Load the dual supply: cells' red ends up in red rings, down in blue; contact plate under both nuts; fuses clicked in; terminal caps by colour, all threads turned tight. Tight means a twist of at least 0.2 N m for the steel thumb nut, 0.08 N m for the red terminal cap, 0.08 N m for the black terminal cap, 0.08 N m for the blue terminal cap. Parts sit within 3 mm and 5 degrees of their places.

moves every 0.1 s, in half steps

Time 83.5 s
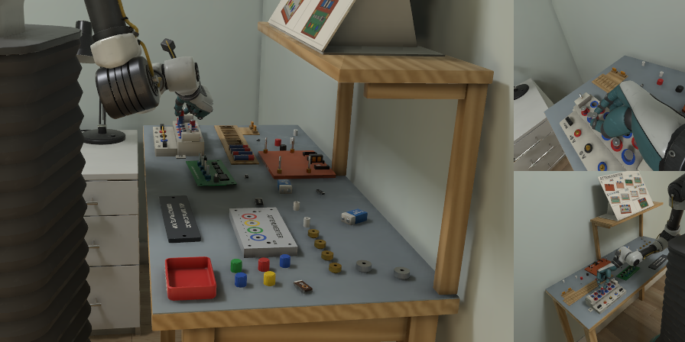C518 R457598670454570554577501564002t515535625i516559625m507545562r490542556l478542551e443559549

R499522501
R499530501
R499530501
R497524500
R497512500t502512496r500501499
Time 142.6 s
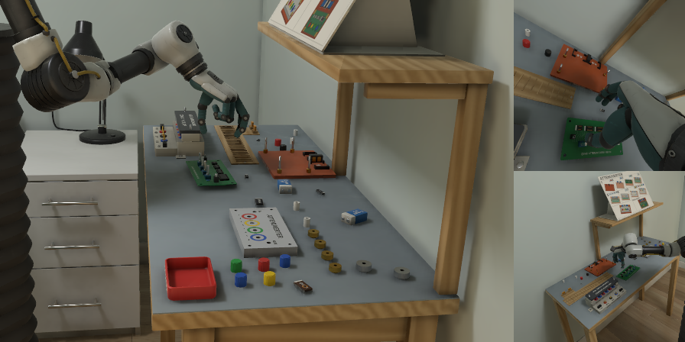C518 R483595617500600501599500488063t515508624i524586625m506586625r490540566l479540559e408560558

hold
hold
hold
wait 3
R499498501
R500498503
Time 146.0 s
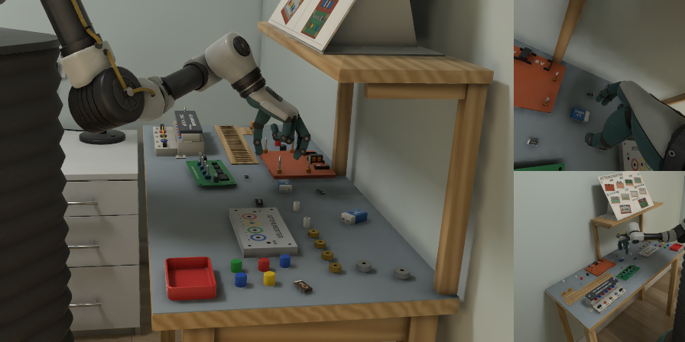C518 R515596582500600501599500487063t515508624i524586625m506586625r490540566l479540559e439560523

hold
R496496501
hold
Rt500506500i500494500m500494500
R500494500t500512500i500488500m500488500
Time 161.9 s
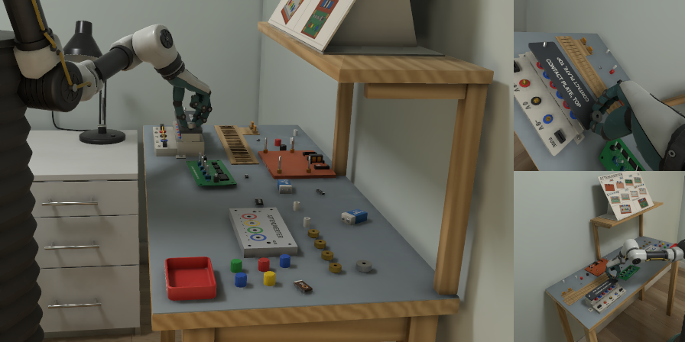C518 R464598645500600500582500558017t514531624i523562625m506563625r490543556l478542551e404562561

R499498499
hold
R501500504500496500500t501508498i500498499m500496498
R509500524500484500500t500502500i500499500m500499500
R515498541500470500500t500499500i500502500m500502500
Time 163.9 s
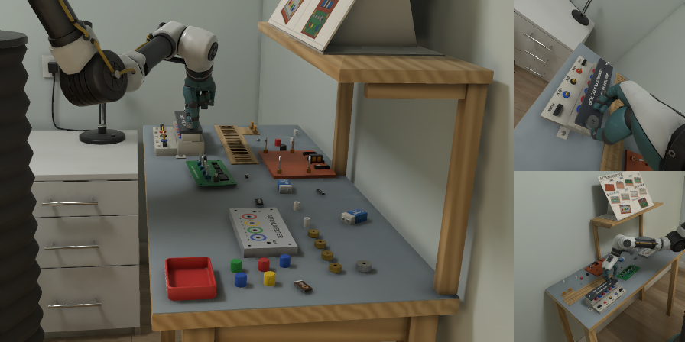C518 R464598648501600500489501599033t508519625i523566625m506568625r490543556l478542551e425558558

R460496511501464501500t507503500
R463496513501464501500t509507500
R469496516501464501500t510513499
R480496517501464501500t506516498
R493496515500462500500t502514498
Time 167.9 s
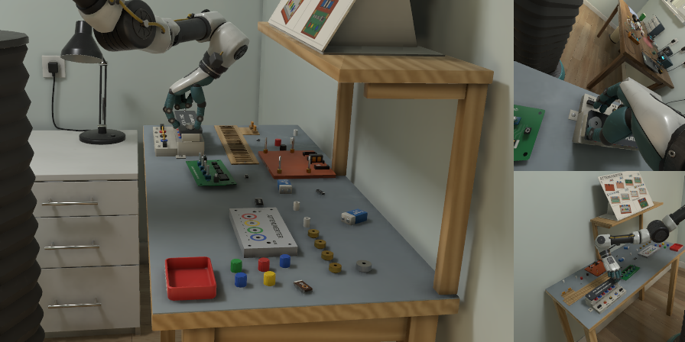C518 R460599643500600500400500509035t518518625i523568625m506568625r490541564l479539558e435536586

R469498480t504517497
R468496489t500516497
R473496504t498509498
R483498511t496496501r500500501l500500501
R493496518t496491502r500500502
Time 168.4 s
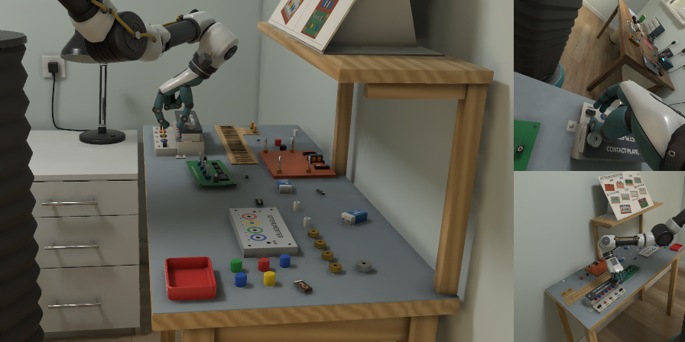C518 R454599643500600500400500509021t517532623i523568625m506568625r490541564l479539558e431541582

R501496521l500500501
R508496523
R515496524t496494501
R522498520t495491501
R525498509t495489502
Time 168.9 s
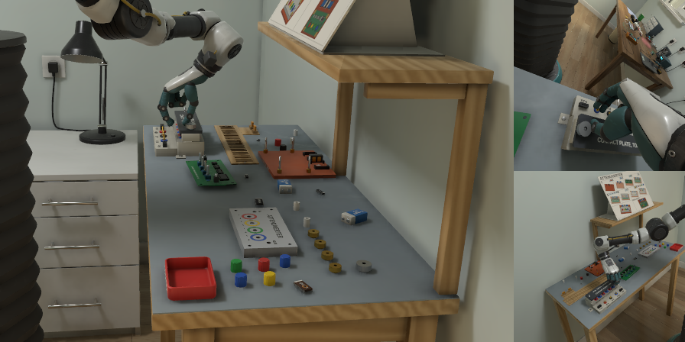C518 R457599649500600500400500509022t515531623i523568625m506568625r490541565l479539559e433531592

R523498495t497488502
R514498483t499489502
R505496476t501493501
R495496472t502497500
R486496469t504501500
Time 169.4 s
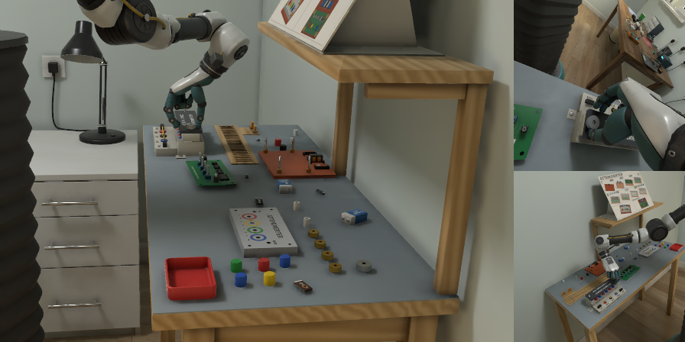C518 R460599645500600500400500509037t511516625i523568625m506568625r490541565l479539559e435533589

R478496474t504504500
R473496481t506508500
R471496490t505512499
R472496502t503514499
R479498512t500513498
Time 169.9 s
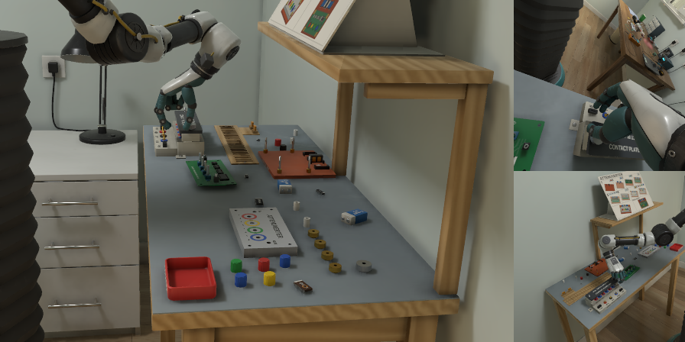C518 R455599642500600500400500509028t518525625i523568625m506568625r490541566l479539559e432542581

R490496521t499508499
R501496524t498504499
R508496526t498498500
R514496523t497494501
R519498517t496491502
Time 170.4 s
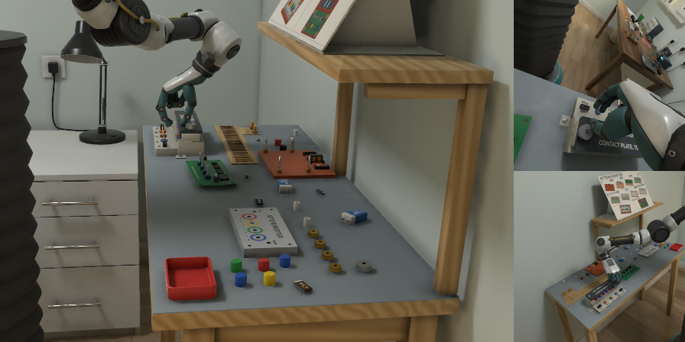C518 R456599648500600500400500509020t518533623i523568625m506568625r490541566l479539559e432534589

R523498506t496489502
R521498493t497488502
R516498485t499489501
R508496476t501491501
R498496469t503494501
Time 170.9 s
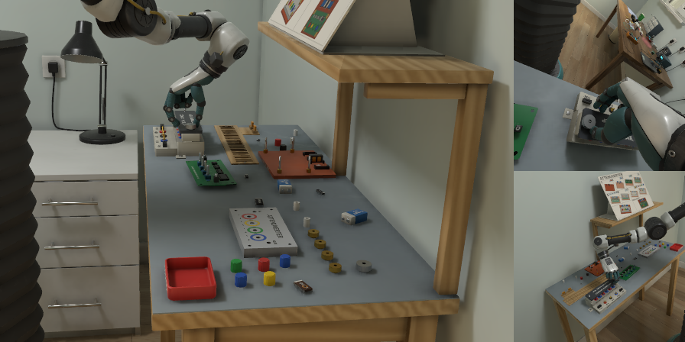C518 R460599647500600500400500509033t510520624i523568625m506568625r490541566l479539559e435530591

R489498466t505497501
R479498470t507502500
R472498477t508507500
R471498487t507511499
R472496499t504514499
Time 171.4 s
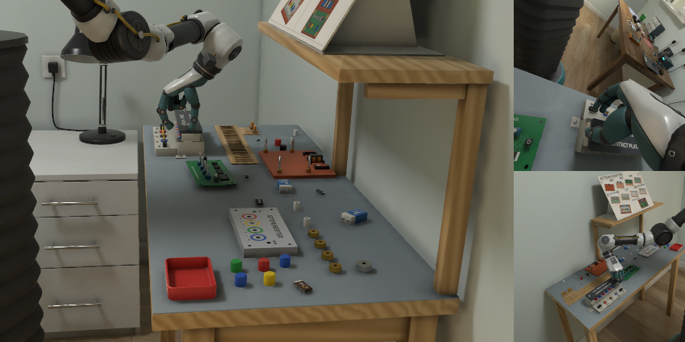C518 R456599641500600500400500509035t519518625i523568625m506568625r490541566l479539559e433541582

R477496511t501513498
R488496520t499509499
R500498523t497503500
R509498524t497498500
R515496522t496495501
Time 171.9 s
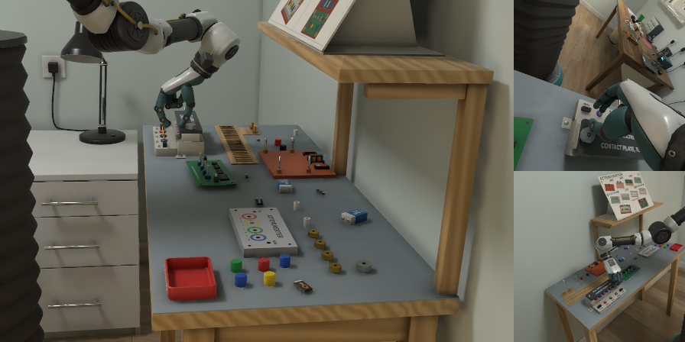C518 R455599647500600500400500509020t519533623i523568625m506568625r490541566l479539559e432537587

R521496516t495492501
R524498508t495490502
R523498495t496488502
R516498485t498489502
R506498475t501492501
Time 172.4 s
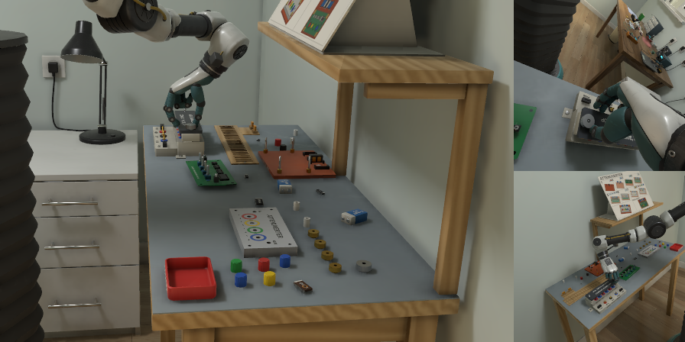C518 R460599648500600500400500509031t511522625i523568625m506568625r490541566l479539559e435528593

R496496473
Rt504498500
Rt506502500
Rt507505500
R496496496t507508500
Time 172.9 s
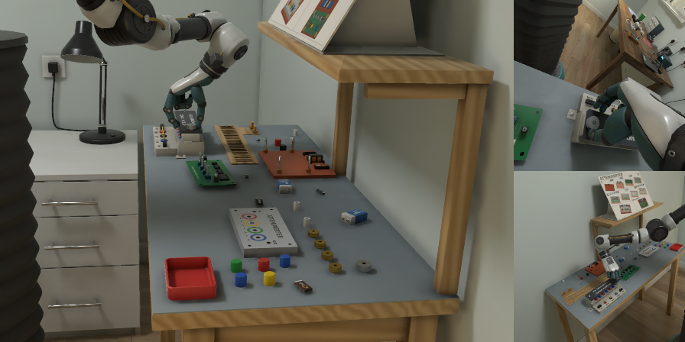C518 R460599645500600500400500509036t512517625i523568625m506568625r490541566l479539559e435534588

Rt507509499
Rt507511499
Rt507512499
Rt506512499
R494498497t505513498
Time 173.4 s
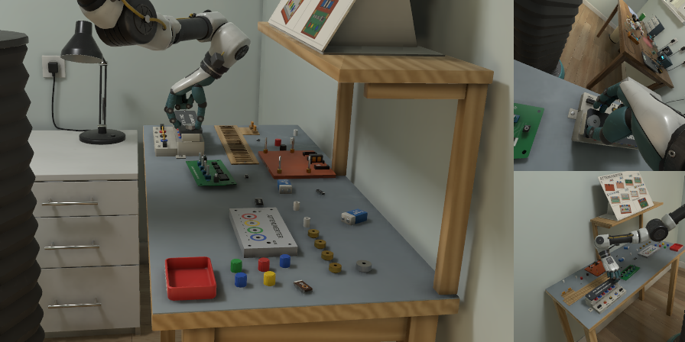C518 R461599645500600500400500509034t516519625i523568625m506568625r490541566l479539559e435534588

R507498496t504514498
R516496496t503515497
R513496496
Rt501508498
Rt500505499
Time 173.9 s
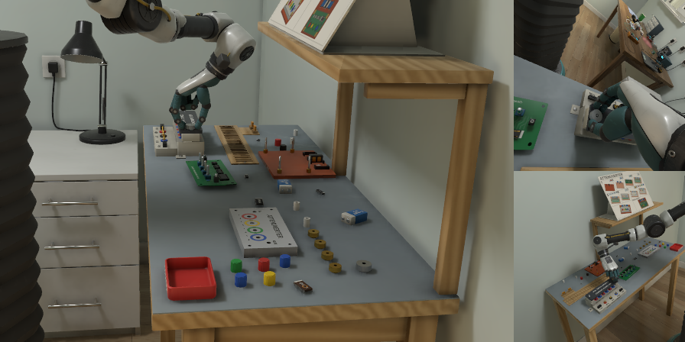C518 R464599645500600500400500509022t518531623i523568625m506568625r490541566l479539559e437528591

Rt499503499
Rt497499500i500496500m500495500
Rt497496501
Ri500496500m500495500
Rt499497501i500496500m500495500
R497496497i500496500m500495500
Rt500503500i500499500m500499499
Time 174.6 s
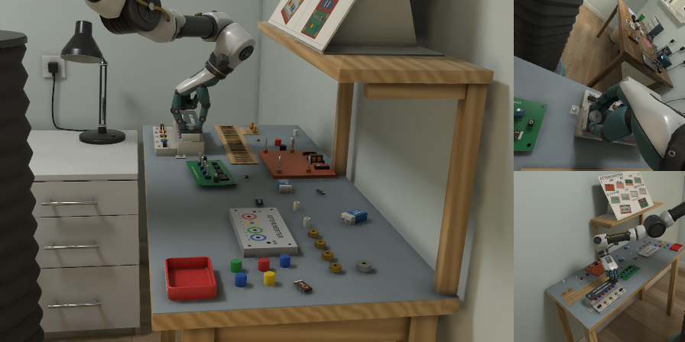C518 R464599645500600500400500509021t515527625i524563626m506562626r490541566l479539559e437528591

Rt501514496i499495498m500495497r500500499l500500499
Rt502523493i499491497m499490495r500500497l501500497
R497496497500506500500t502525491i498488496m499487494
R496496499500522500500r500500497
R496496499500538500500t502524491i498486495m500487494r500500497l501500498
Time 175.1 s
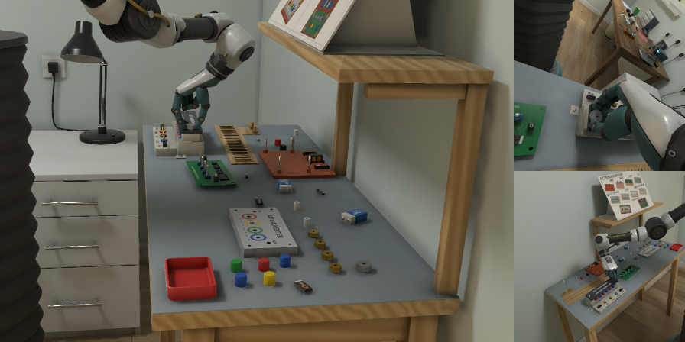C518 R464599645500600500401500516015t515531624i524562625m506561625r490541562l479539556e437532588

R496496499501546499500l500500498
R496496499500556500500r500500497l500500498
R496496499500572500500i497488496l500500498
R496496499500584500500r500501497l500501498
R496496499501586499500
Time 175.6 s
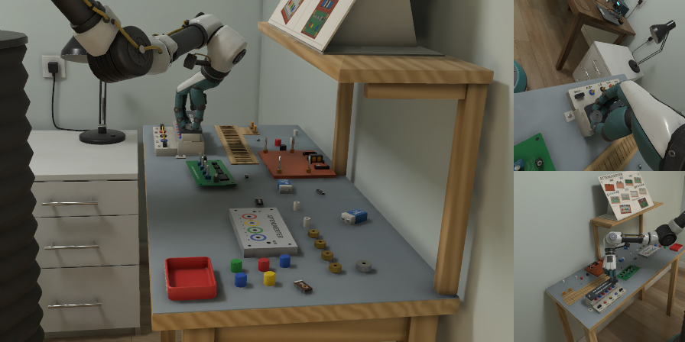C518 R464599644500600499425500566015t513531624i524561625m506561625r491541558l479540553e436548568

R497496500501588499500
R497496500500588500500t506525491m499487495r499501499l500501499
R497496500500588500500
R497496500500588500500
R499496501501588499500r500501499l500501499
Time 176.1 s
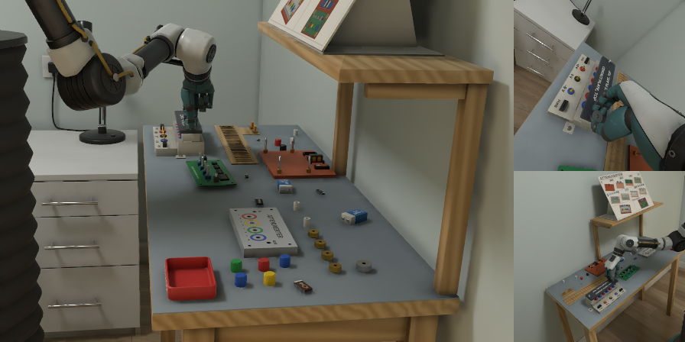C518 R464599644500600500493500600015t513531624i524561625m506562625r490542557l478541552e426559554

R499496501501588499500
R499496501499588499500t508525491m500487494r500501499
R500496500499588499500
R499496501499588499500t512525491
R499496501499588499500
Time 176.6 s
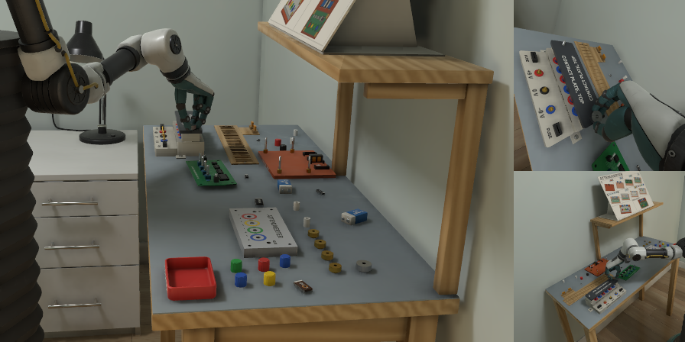C518 R464599645500600500566500575014t508532623i523560625m507561625r490543556l478542551e408563558

R497496500499588499500t516525491m499486494
R497496500500588500500
R496496501499590501500t518525490i497488495m499489494
R496494504499590501500
R494494508500570500500t509522492i498489496m499493497
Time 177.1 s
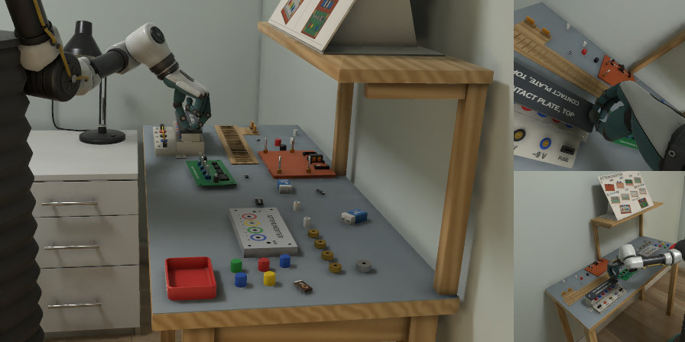C518 R465599643500600500600500500005t507536622i523561625m506551620r490543556l478542551e401559571

R494494511499536499500t510523492i498486496m500494499
hold
hold
Ri498485495m499494498
R496496513501498501500t511516494i498487495m499496498r500500501l500500501
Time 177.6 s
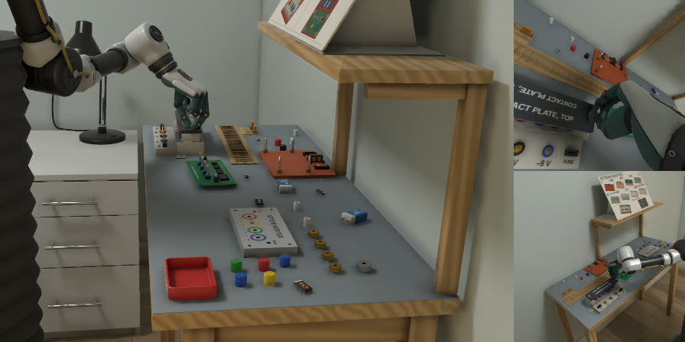C518 R465599643501600499600499491000t505544620i524560626m506551622r490543556l478542551e401557575

R494496511503494503500t510504499i499495498m500504501r500498503
R493498510501482504500t508485504i500505499m501514502r500497506l501499504
R493500510500466503500t506478506i500507500m501516503r500498508l501498505
R493500510499464501500t507475506i500507500
R493506504499478501500t511478505r500500504
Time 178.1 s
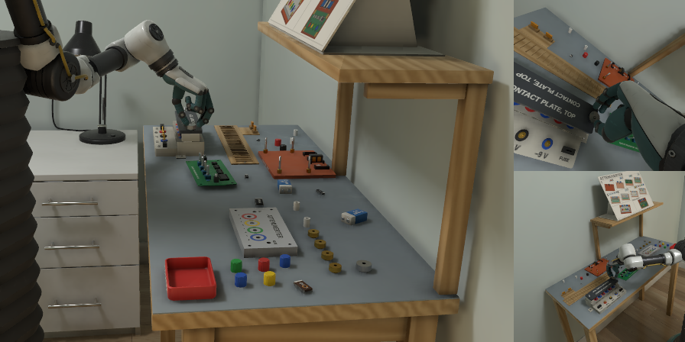C518 R464598644501600500599499511024t511529623i524568625m507568625r490540564l479540556e401559572

Rt512481503i500501500l500500502
Rt505496501
Rt499504500l500500502
R499496499t497507500
Rt497508500i500495500m500494500l501499502
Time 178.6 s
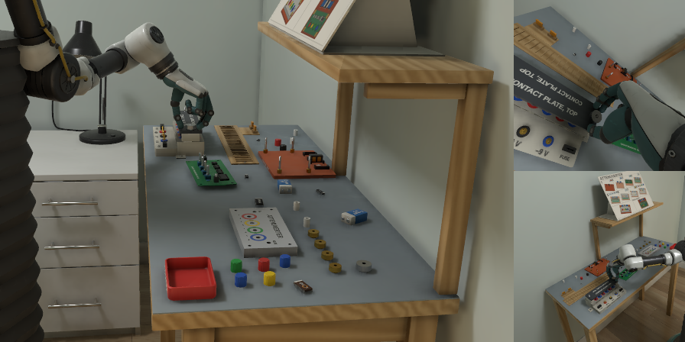C518 R464599644500600500599500512029t516524625i524568625m507568626r490540566l478540559e401559571

Rt499507500
Rt499507500i500495500m500494500
Rt500503500i500495500m500494500
Rt500501499i500495500m500499499
Rt500508498i500498499m499496498
Rt502520494i499494497m499492496r500501498l500500498
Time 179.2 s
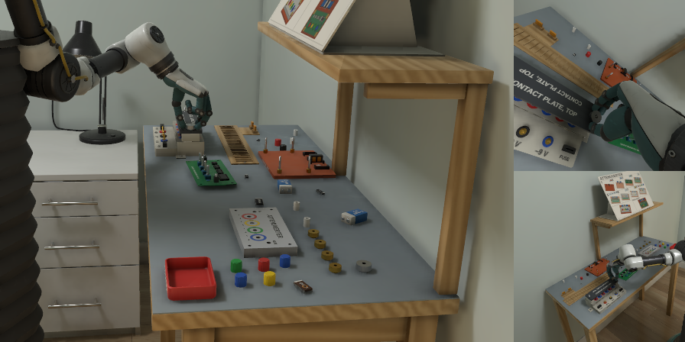C518 R464599644500600500599500512019t515527625i524562626m507562626r490540566l479539560e401559571

Rt503529490i498489496m499487495r500500497l500500497
R497496500500506500500r500500497
R500496500500536500500i498488496m499487494r500500497l501500497
R500496500500566500500t503527490r500500497
R500496500500584500500t504529488m499486493r500500497l501501498
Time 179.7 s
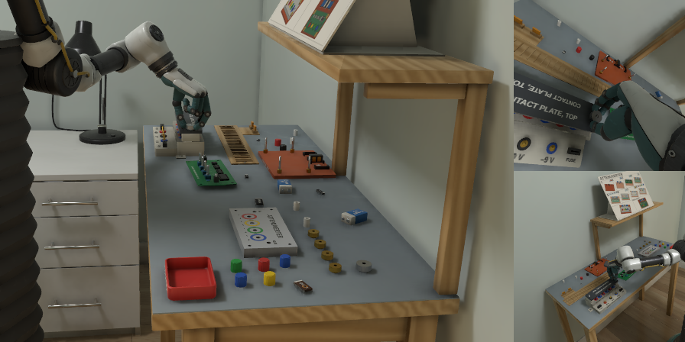C518 R464599645500600500599500488015t513530624i524560625m506562626r490540561l479539556e401556576

R499496499500588500500t506530488i497489496m500485493r500500497l500500498
R500496497500590500500t509529488i497489496l500500498
R500496494499582499500t512528489m500484493r500501497l500500498
R497494494499552499500
R496494493500522500500t518528489m499483492l500501498
